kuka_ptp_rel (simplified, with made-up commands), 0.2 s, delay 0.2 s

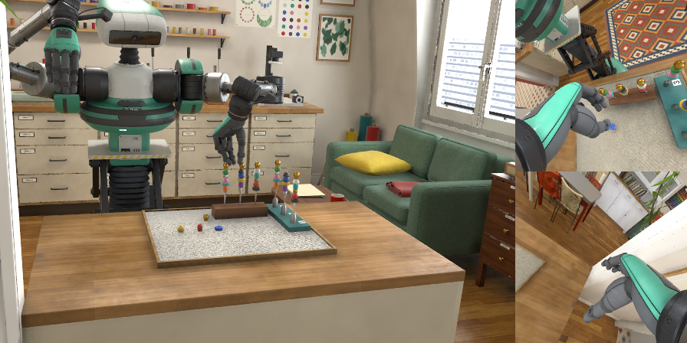R joints 110 41 -69 87 -107 95 -137, 575 -176 424, 0 0 -100, 100 0 0, 96, tips 15 -12 123, 21 106 124, 4 106 125, -13 107 122, -28 104 102. L joints 99 54 -88 89 113 -107 -117, 469 266 206, 22 10 -97, 89 38 24, 24, tips 15 -27 124, 24 -66 125, 7 -66 125, -10 -40 66, -22 -39 60. Torso joints 293. Base. Camera 1923 -144 563, -92 30 -25, 30 95 5

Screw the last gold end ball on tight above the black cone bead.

R: PTP_REL {A1 0.09, A2 -0.05, A3 0.04, A4 0.00, A5 0.01, A6 0.09, A7 0.03}
L: PTP_REL {A1 -2.71, A2 -0.94, A3 -3.08, A4 1.96, A5 -1.05, A6 6.54, A7 2.27}
L: GRIP(23.8)
